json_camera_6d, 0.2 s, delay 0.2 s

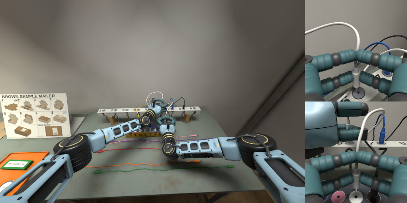R 79 103 658, -3 -60 80, 100 -3 2, 0, tips 19 -5 108, 19 6 108, -19 11 107, -19 -11 107. L 67 -1 701, 54 -51 66, 84 35 -42, 0, tips 19 6 107, 19 -7 107, -19 -11 107, -19 11 107. Base. Camera 1394, 0 -81 -59
{"right": {"position": [0.079, 0.103, 0.658], "rotation": [-0.010, -0.797, -0.604, 0.999, -0.029, 0.022], "gripper": 0.000, "thumb": [0.019, -0.005, 0.108], "index": [0.019, 0.006, 0.108], "middle": [-0.019, 0.011, 0.107], "ring": [-0.019, -0.011, 0.107]}, "left": {"position": [0.067, -0.001, 0.701], "rotation": [0.015, -0.785, -0.620, 0.839, 0.347, -0.419], "gripper": 0.000, "thumb": [0.019, 0.006, 0.107], "index": [0.019, -0.007, 0.107], "middle": [-0.019, -0.011, 0.107], "ring": [-0.019, 0.011, 0.107]}, "base": [0.000, 0.000, 0.000]}

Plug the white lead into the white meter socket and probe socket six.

{"right": {"position": [0.079, 0.104, 0.659], "rotation": [-0.010, -0.797, -0.604, 0.999, -0.029, 0.022], "gripper": 0.001, "thumb": [0.019, 0.003, 0.102], "index": [0.019, -0.006, 0.098], "middle": [-0.019, 0.000, 0.099], "ring": [-0.019, 0.001, 0.099]}, "left": {"position": [0.068, 0.001, 0.698], "rotation": [0.015, -0.784, -0.620, 0.839, 0.347, -0.419], "gripper": 0.000, "thumb": [0.019, -0.002, 0.102], "index": [0.019, 0.005, 0.098], "middle": [-0.019, 0.000, 0.099], "ring": [-0.019, 0.001, 0.099]}, "base": [0.000, 0.000, 0.000]}
